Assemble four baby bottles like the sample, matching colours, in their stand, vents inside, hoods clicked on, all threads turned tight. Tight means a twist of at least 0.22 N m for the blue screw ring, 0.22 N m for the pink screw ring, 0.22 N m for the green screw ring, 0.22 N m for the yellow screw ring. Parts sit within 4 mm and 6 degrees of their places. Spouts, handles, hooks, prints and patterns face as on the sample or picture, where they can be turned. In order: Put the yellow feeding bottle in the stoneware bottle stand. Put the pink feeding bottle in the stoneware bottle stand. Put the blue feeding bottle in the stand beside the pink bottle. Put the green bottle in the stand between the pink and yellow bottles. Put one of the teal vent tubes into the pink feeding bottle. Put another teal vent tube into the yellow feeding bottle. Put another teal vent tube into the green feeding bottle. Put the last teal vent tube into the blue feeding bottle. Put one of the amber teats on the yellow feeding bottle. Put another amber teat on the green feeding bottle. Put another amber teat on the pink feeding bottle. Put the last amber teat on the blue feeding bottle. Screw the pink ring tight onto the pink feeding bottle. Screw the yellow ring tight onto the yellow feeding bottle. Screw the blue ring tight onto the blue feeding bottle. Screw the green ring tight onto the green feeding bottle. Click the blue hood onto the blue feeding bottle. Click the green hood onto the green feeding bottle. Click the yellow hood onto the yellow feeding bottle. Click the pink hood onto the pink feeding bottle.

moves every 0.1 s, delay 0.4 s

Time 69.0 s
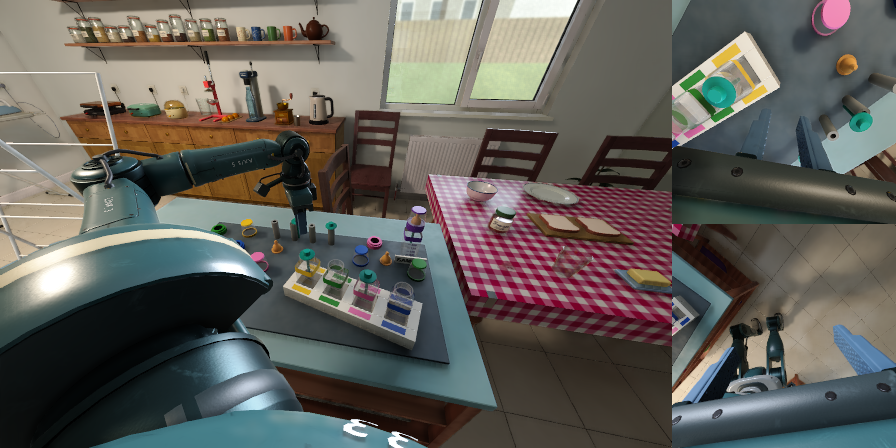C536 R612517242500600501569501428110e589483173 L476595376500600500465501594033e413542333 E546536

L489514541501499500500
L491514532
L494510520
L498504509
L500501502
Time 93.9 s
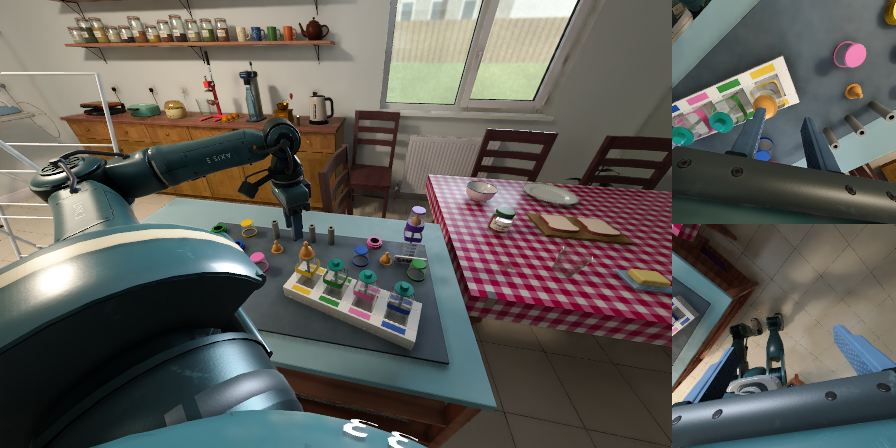C536 R612518242500600500569501428110e589483173 L473585359501600500450500587043e405540326 E546536

L454514525
L455513525
L454513525
L454513525
L454514525
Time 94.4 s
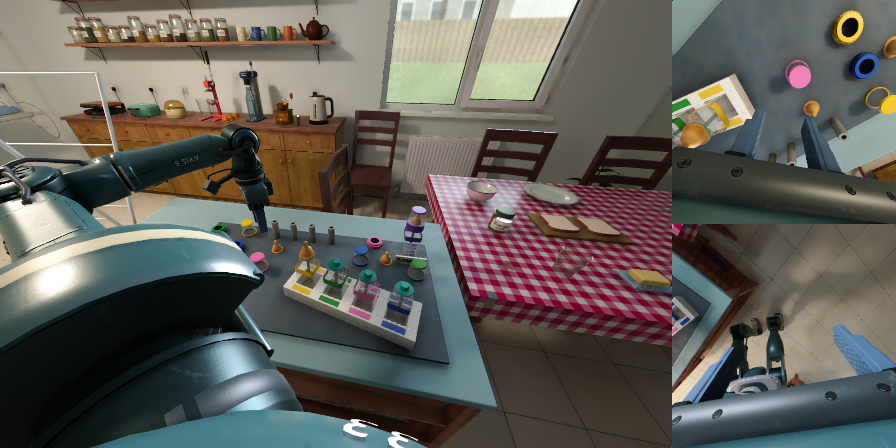C536 R612517242500600501569501428110e589483173 L445592374501600500451501587043e397539315 E546536

L455516525500501500500e505506509
L457519525
L459524524
L462530522
L471533517
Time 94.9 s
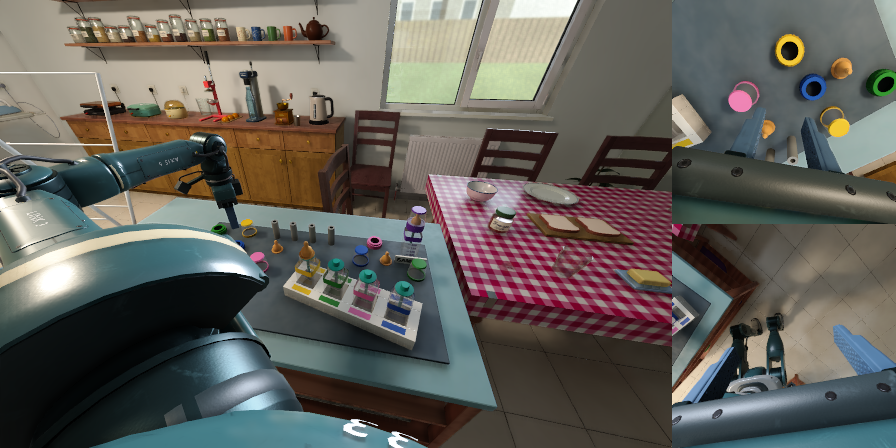C536 R612517242500600501569501428110e589483173 L420599388501600500451500587043e398539316 E546536

L483532511
L493524506
L498511503
hold
hold
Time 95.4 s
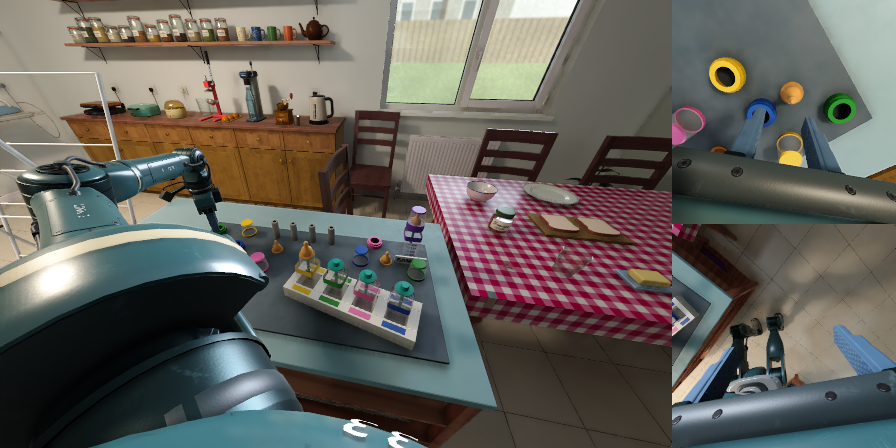C536 R612517242500600501569501428110e589483173 L402612398501600499452501588043e404542324 E546536

L501500500
hold
hold
L501501499
hold
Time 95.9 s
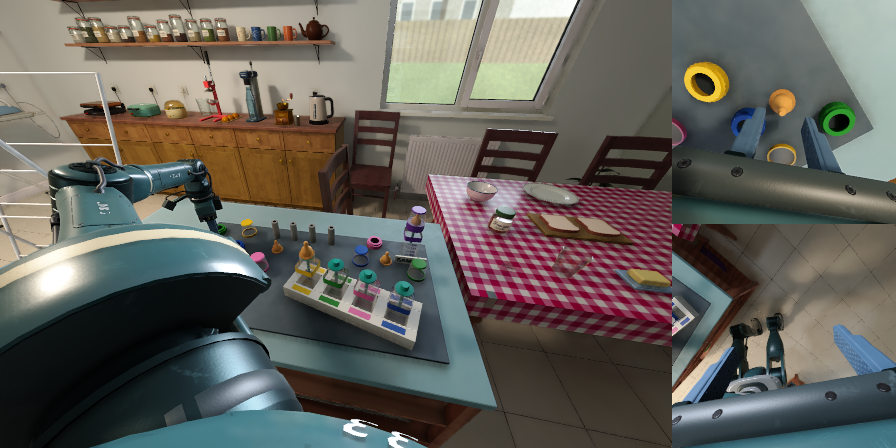C536 R612517242500600501569501428110e589483173 L400618400500600500452500588043e407543327 E546536

hold
hold
L500510499
L500520498
L501525498500501500500
L501523499
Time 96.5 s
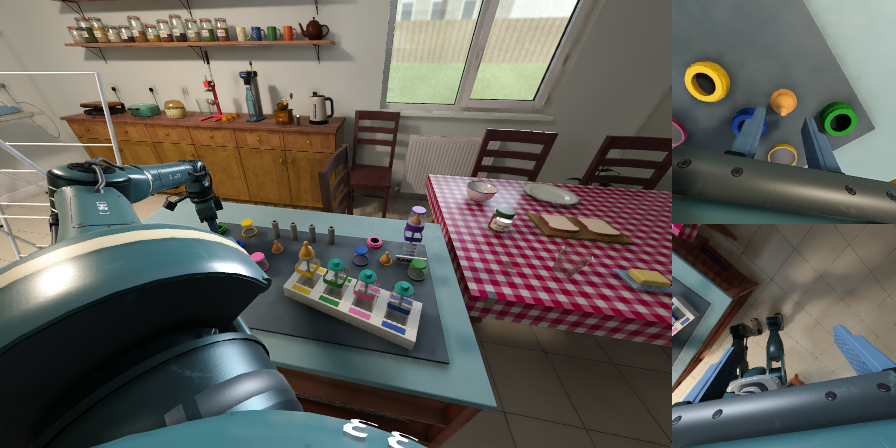C536 R612517242500600500569501428110e589483173 L400619399500600500452500588043e407543327 E546536

L500516500
L500509501
hold
hold
hold
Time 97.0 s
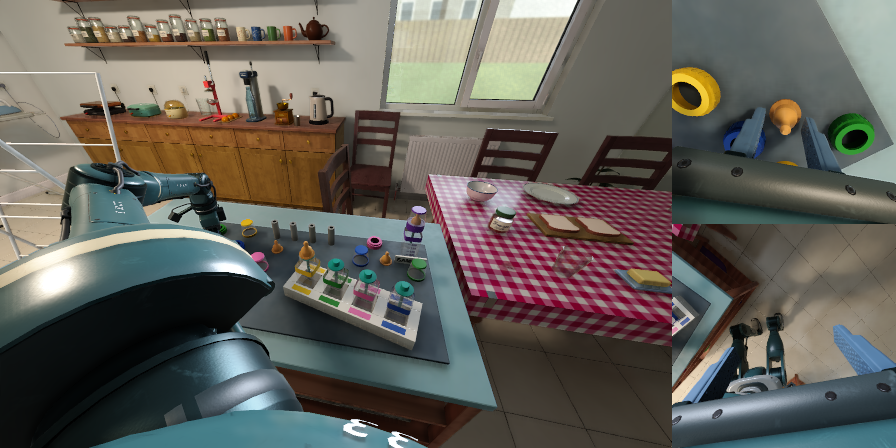C536 R612517242500600500569501428110e589483173 L400629398500600500453500588043e409544330 E546536

L500500500500500500482
hold
hold
hold
L500500499500500500496
hold
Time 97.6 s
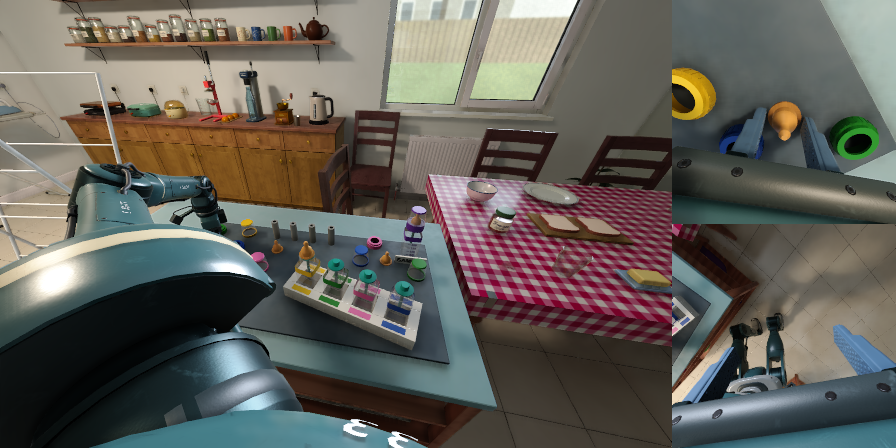C536 R612517242500600500569501428110e589483173 L400630399500600500453500588037e410545331 E546536

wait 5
L499500500
hold
hold
hold
L501486500
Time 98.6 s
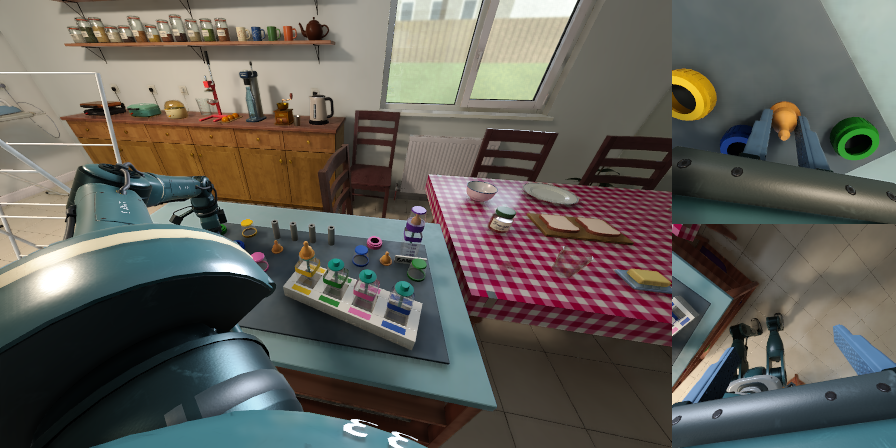C536 R612517242500600500569501428110e589483173 L400630398500600500453500588027e410544330 E546536

L504472498
L511461493500499500500
L519457489500498500500
L528459485e481495477
L535466481500499500500
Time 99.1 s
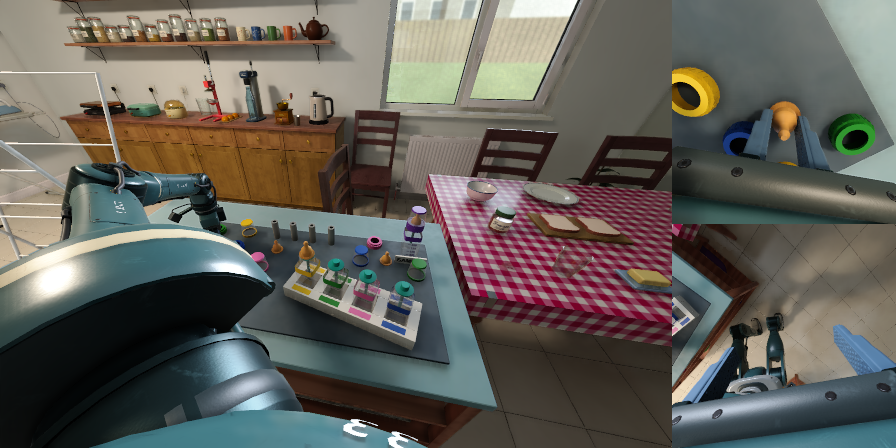C536 R612517242500600500569500428110e589483173 L400626398500600500453500588027e409544329 E546536

L540473479
L542477477499499500500
L544481476499498500500
L545484475e497502496
L545485475499499499500
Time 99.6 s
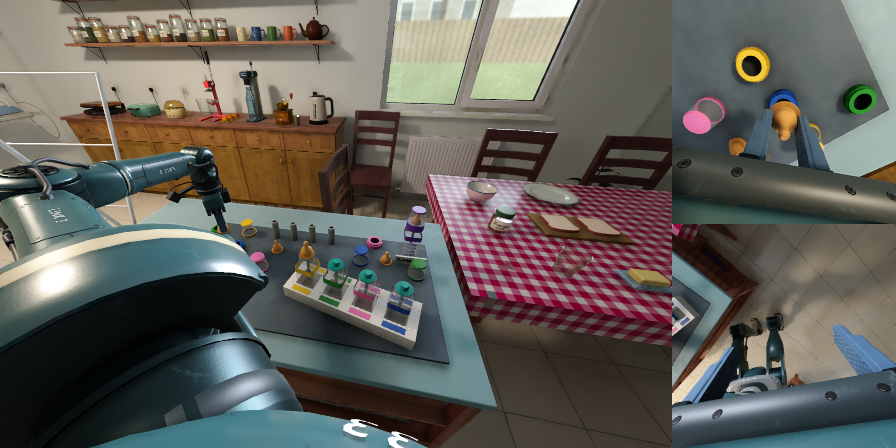C536 R612517242500600500569500428110e589483173 L416605390500600501451499587027e398539317 E546536

L545485476499499499500
L545486476499499500500
L546486476500499500500
L546485475
L545485475499499499500
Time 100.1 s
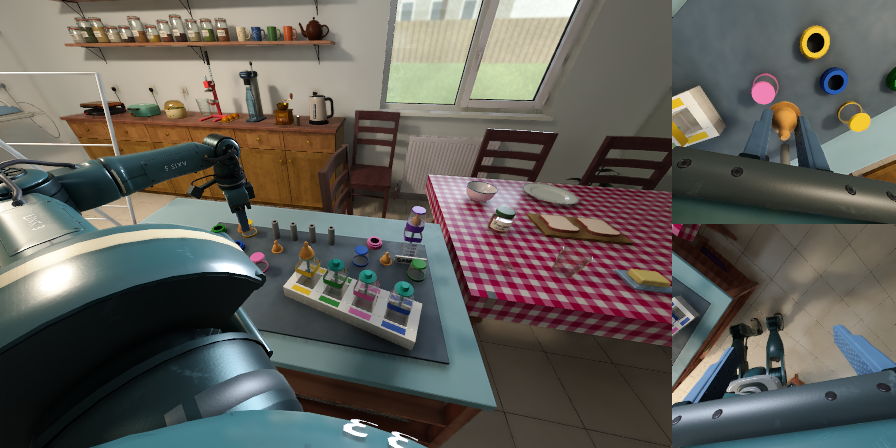C536 R612518242500600500569500428110e589483173 L437596378500600501448499586027e397539314 E546536

L545485476499498499500
L545485477
L546486476500499500500
L546488476500499500500
L546492476500498500500
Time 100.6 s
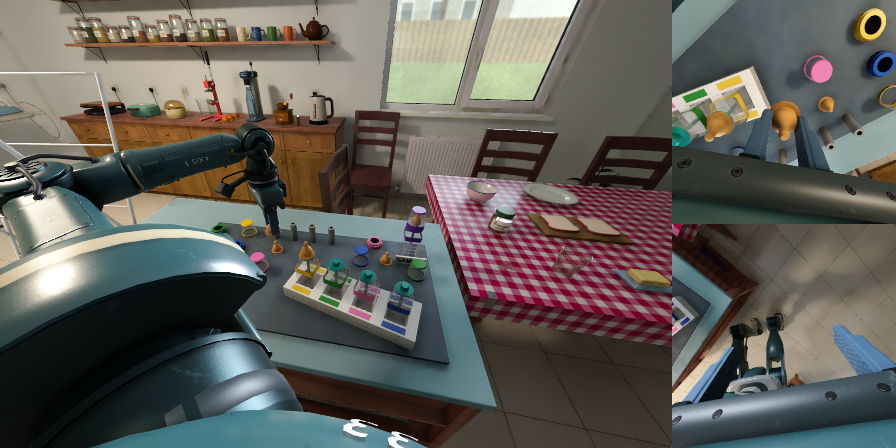C536 R612518242500600500569500428110e589483173 L464587363500600500446500584027e402540321 E546536

L546497476
L542508478
L535519482500499500500
L522527488
L511527494500499499500
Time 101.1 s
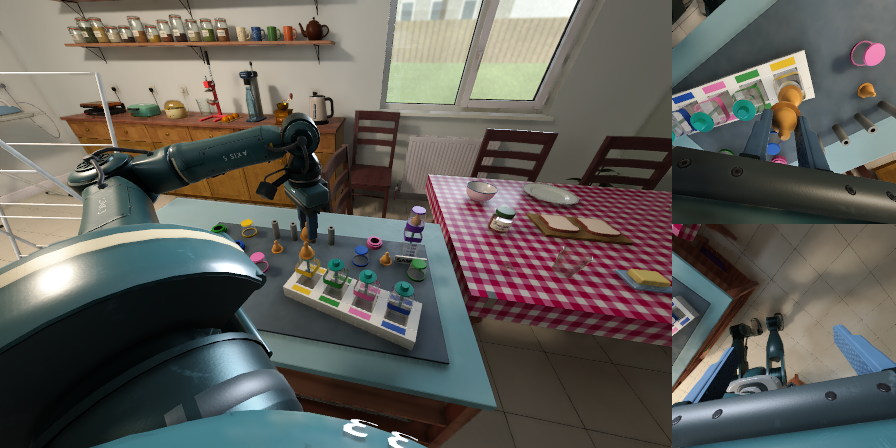C536 R612518242500600500569500428110e589483173 L489582350500600500444500583027e416542336 E546536

L503517498
L501506500
hold
hold
L500500502
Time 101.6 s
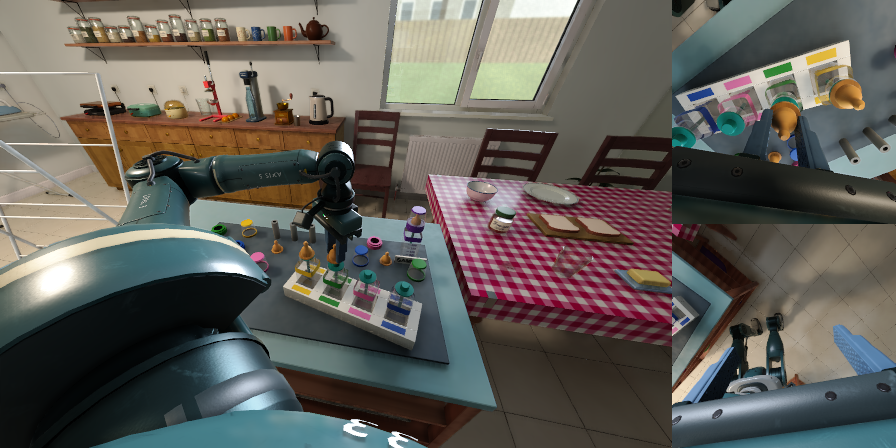C536 R612517242500600500569500428110e589483173 L500593344500600500443500582027e424545341 E546536

L500500503
L501502503
L500505501
L500509500
L500510500e499498500
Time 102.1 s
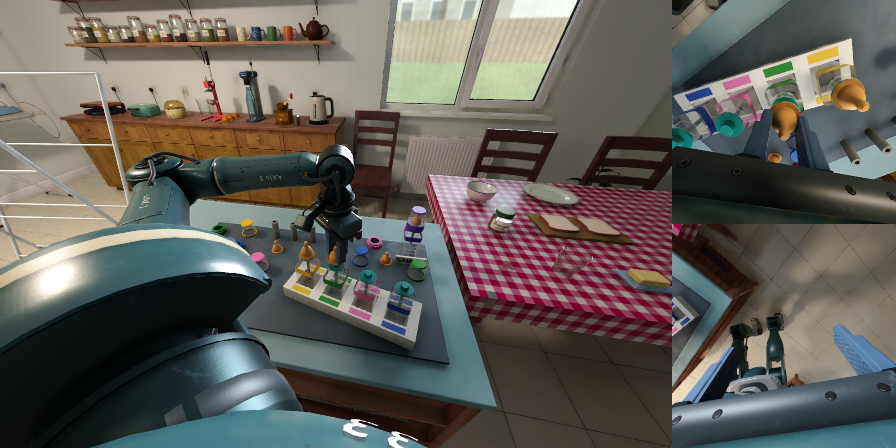C536 R612518242500600500569501428110e589483173 L500594345500600500443500582027e425545341 E546536

L500508500
L500505500
L500504500
hold
hold
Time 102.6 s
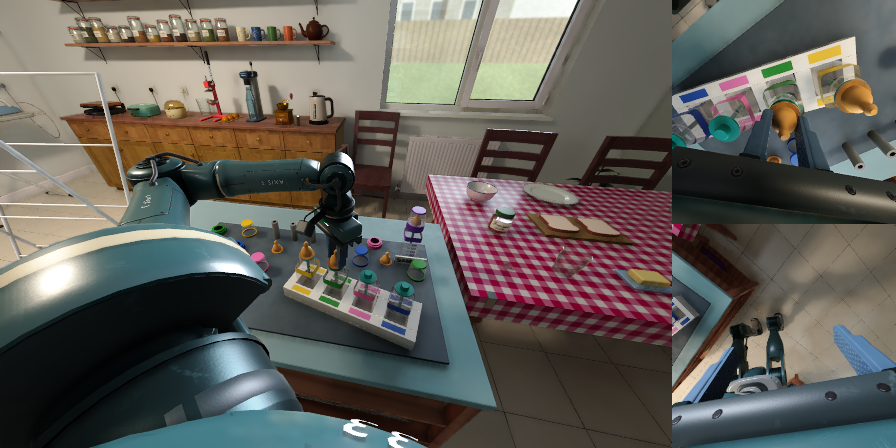C536 R612518242500600500569501428110e589484173 L500598345500600500443500582027e425546341 E546536

L500500500500500500510
hold
hold
hold
L500493500
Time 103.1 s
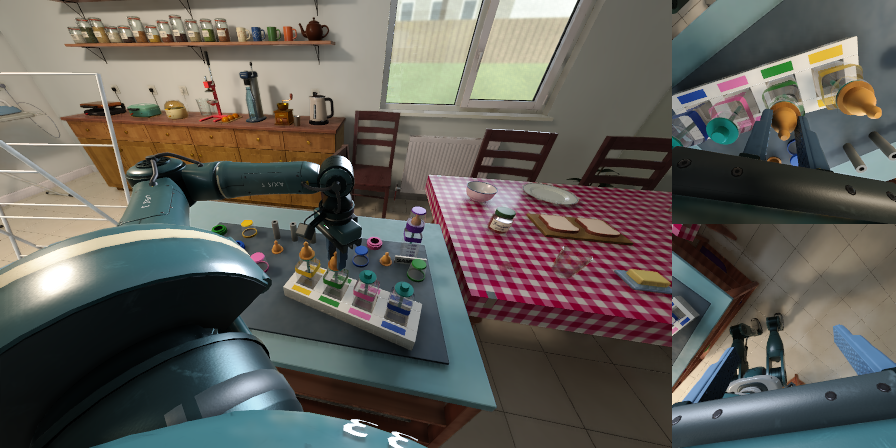C536 R612518242500600500569501428110e589484173 L500599345500600500443500582028e424545341 E546536

L500480500
L497470503500499500500
L491466508500497500500
L482472516500496500506
L472485526500496500500
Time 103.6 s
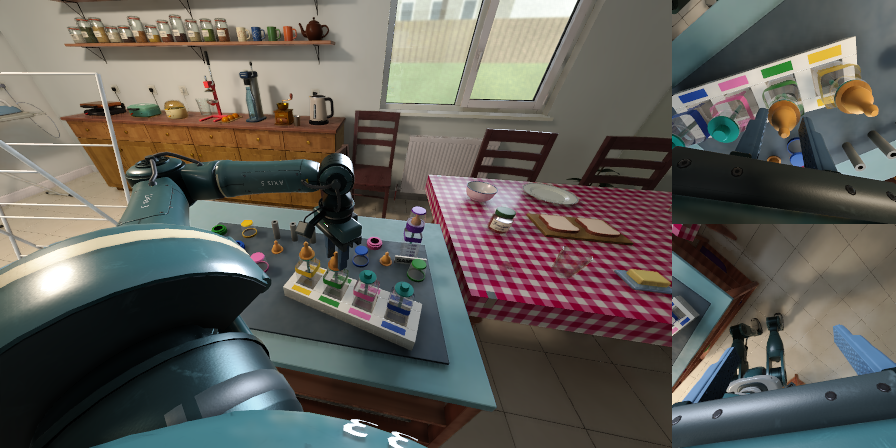C536 R612518242500600500569501428110e589484173 L500595345501600500443500582037e424545341 E546536

L466496532499496500500
L463502535499495501500
L462505535500495501500
L462506535501496500500
L462506535501496500500
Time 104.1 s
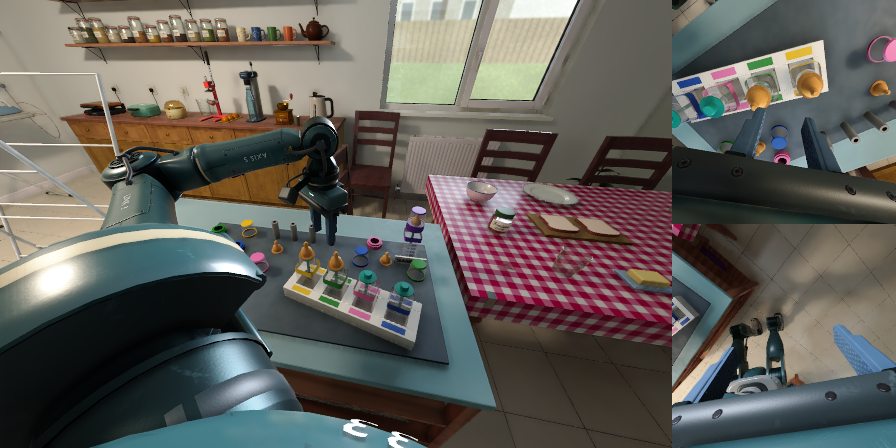C536 R612518242500600500569501428110e589484173 L489584356501600500438501578043e417542336 E546536

L462508535500495500500e490501492
L463513535500495500500e493502494
L465518534500495500500e496501497
L468525530500495500500e498500499
L472534526501496501500e501501501
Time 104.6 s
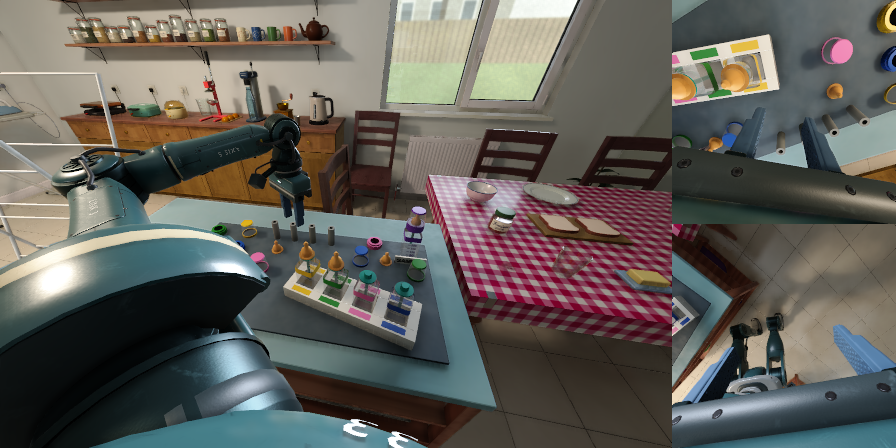C536 R612518242500600501569501428110e589483173 L471586373500600500432500573043e410541330 E546536

L478541521501496501500e502502503
L485546515500495500500e505503505
L491544510500495500500e505504505
L496538505501497500500
L499525502501498500500
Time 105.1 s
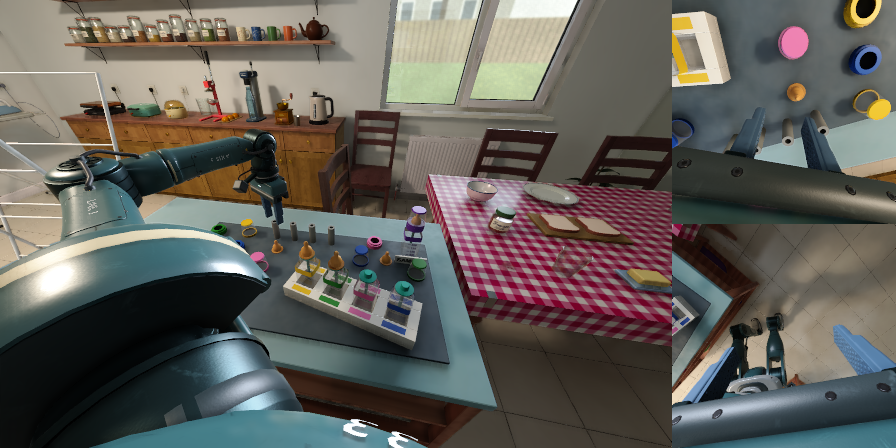C536 R612517242500600501569501428110e589483173 L453599389500600500426500567043e408541329 E546536

L500511500
hold
hold
hold
L501510501
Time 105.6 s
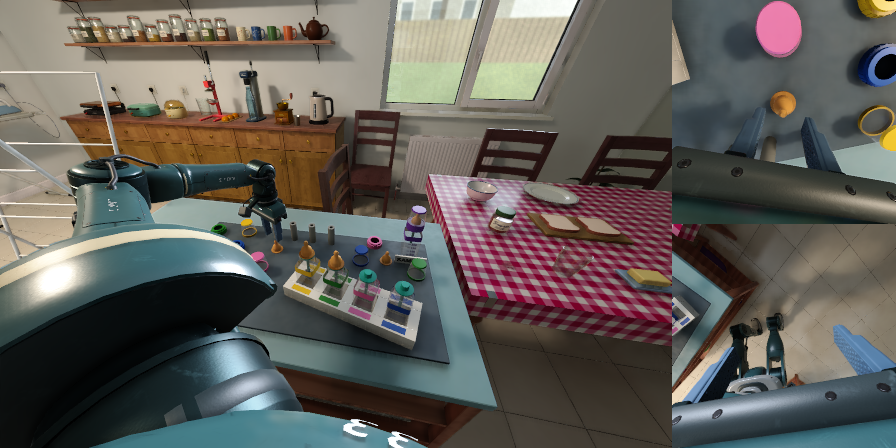C536 R612517242500600501569501428110e589483173 L449618393500600500422500562043e411543331 E546536

L502521501
L501526501
L500523501
L501516500
L500509500
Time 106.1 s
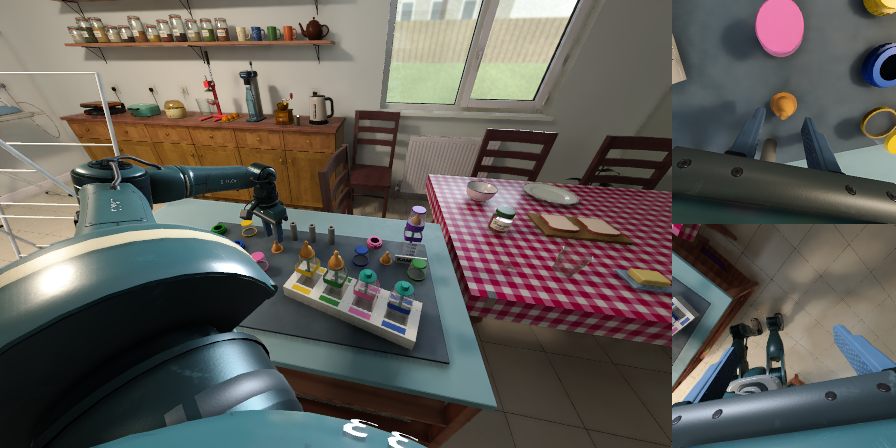C536 R612517242500600501569501428110e589483173 L450621393500600500422500562043e411543332 E546536

hold
hold
L500500500500500500482
hold
hold
